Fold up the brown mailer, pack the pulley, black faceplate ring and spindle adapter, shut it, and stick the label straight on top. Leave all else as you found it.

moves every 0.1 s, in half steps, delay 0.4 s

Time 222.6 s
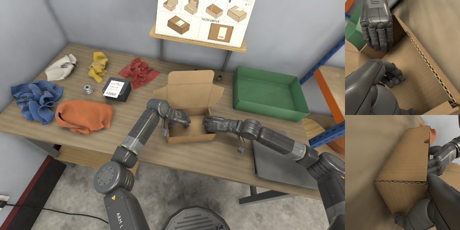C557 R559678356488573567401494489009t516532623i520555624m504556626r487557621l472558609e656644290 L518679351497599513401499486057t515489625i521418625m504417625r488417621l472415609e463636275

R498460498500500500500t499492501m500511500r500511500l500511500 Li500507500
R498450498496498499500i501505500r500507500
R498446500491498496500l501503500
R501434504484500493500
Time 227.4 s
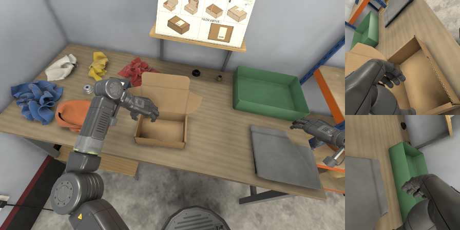C557 R651646325530593523450495586087t515495625i521597625m504598625r487598622l473598606e696606232 L477647340495599515400496493056t515489624i521418625m504418625r488417621l472415609e443621263

L459492463506458499500e463488427
L460490460506458501500
L461490462504458501500
L461492462504460499500
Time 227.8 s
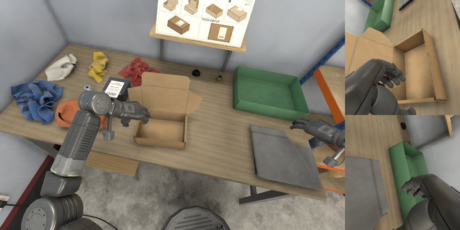C557 R651646325530593523450495586087t515495625i521597625m504598625r487598622l473598606e696605231 L469645333490598517406497465056t515489624i521418625m504418625r488417621l472415609e434621249

L459492463506458499500
L459490463506458499500
L459490463506458499500
L461490464504460499500
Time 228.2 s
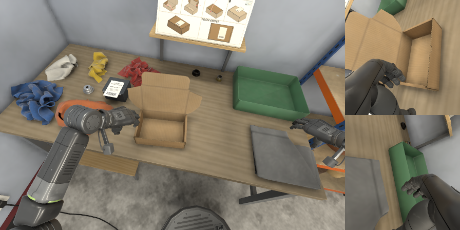C557 R650646325530593523450495586087t515495625i521597625m504598625r487598622l473598606e696606231 L461643325485597517420498440056t515489624i521418625m504418625r488417621l472415609e427619235

L463492466504462501500
L476494478502474502500
hold
hold
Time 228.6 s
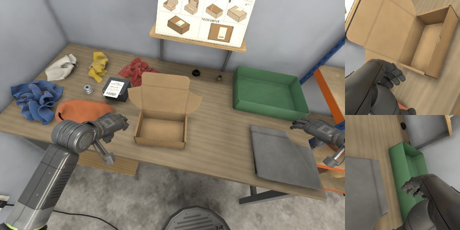C557 R650646325530593523450495586087t515495625i521597625m504598625r487598622l473598606e696606231 L453641318481597516441502419056t515489624i521418625m504418625r488417621l472415609e424616222

hold
hold
hold
R502498502
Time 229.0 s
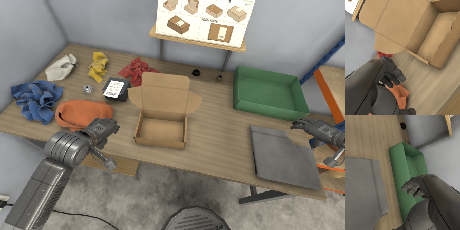C557 R650646325530593523450495586087t515495625i521597625m504598625r487598622l473598606e696606231 L448640313478596514457503410056t515489624i521418625m504418625r488417621l472415609e423614215

hold
R502498502
hold
hold
B503499504
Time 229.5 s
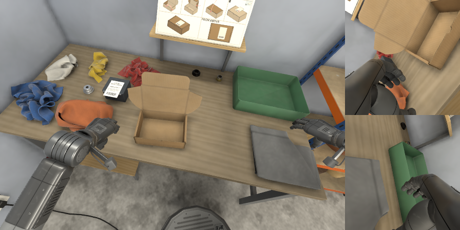C557 R651646325530593523450495586087t515495625i521597625m504598625r487598622l473598606e696606231 L448640313478596514457503410056t515489624i521418625m504418625r488417621l472415609e423615215

B510497515
B521494531
B532491548
B540489560
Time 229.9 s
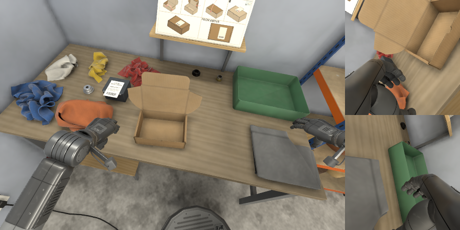C557 R651646325530593523450495586087t515495625i521597625m504598625r487598622l473598606e696606232 L448640313478596514457503410056t515489624i521418625m504418625r488417621l472415609e423615215

B546489568
B549488572
B549488572
B544489566
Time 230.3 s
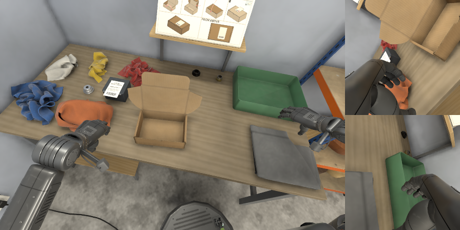C557 R639645343527593526441494581087t515495625i521597625m504598625r487598622l473598606e695606250 L439640311476596512466503406056t515489624i521418625m504418625r488417621l472415609e423615212

B538491557
B530492545
L499498494502500500500 B519495529
B508498512
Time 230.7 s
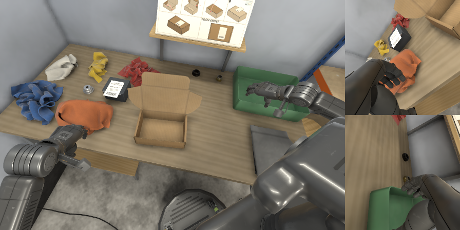C557 R610646378521593531426495567087t515495625i521597625m504598625r487598622l473598606e684606297 L421640305474596506486503401056t515489624i521418625m504418625r488417621l472415609e426615204

hold
hold
hold
hold
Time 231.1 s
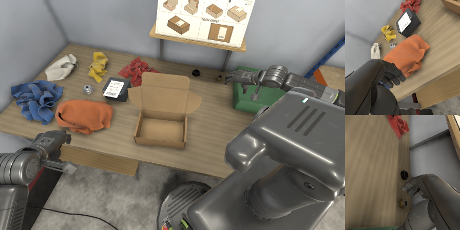C557 R591646394518593533419495558087t515495625i521597625m504598625r487598622l473598606e671606326 L411641300474597504498503400056t515489624i521418625m504418625r488417621l472415609e428614199

hold
hold
hold
hold
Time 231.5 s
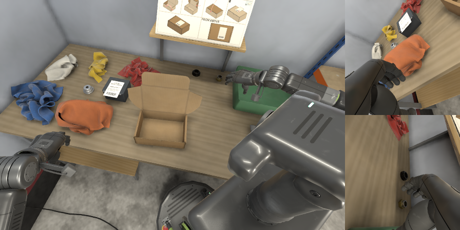C557 R591645393517593533419494558087t515495625i521597625m504598625r487598622l473598606e671605326 L411640298474596504498504400056t515489624i521418625m504418625r488417621l472415609e428614198

R486514535
R472530570502498500500
R466544592504496497500
R470546593506494497500
R479550589504492499500
